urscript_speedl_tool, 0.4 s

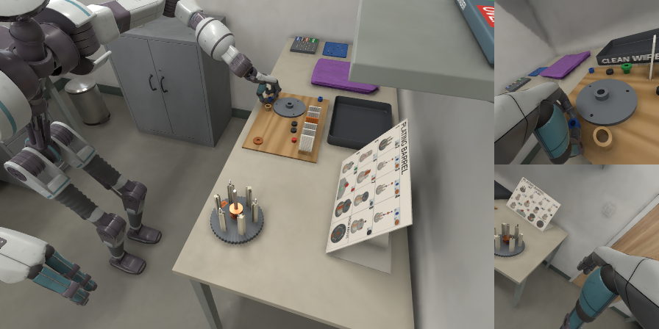R -361 504 193, 0 100 0, 96 0 -27, 119, tips 21 -14 152, 30 130 154, 6 130 155. L 105 824 1208, 16 98 -10, -83 8 -55, 6, tips 23 -38 133, 27 -75 135, 8 -54 86. Base. Camera 844, -1 73 68, 100 2 0

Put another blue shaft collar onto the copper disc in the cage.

speedl(in_tool([0.000, 0.000, 0.000, 0.00, 0.00, 0.00]), a=5) # right
rq_move(0) # right
set_thumb([0.000, 0.000, 0.000]) # right
set_index([0.000, 0.000, 0.000]) # right
set_middle([0.000, 0.000, 0.000]) # right
speedl(in_tool([0.070, 0.039, -0.109, -0.01, 0.00, 0.03]), a=5) # left
rq_move(255) # left
set_thumb([0.001, 0.014, 0.008]) # left
set_index([-0.002, -0.012, 0.007]) # left
set_middle([0.001, 0.000, -0.010]) # left
set_base([0.000, 0.000, 0.000])
